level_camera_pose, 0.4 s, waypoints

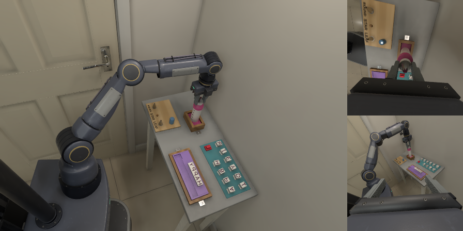R 32 549 64, 15 46 88, 96 14 -23, 110. L 212 769 696, 0 100 0, 91 0 42, 32. Base. Camera 944, 9 79 61, 99 -11 0
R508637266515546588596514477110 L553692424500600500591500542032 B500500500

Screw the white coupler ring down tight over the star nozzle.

L553692424500600500589500455028
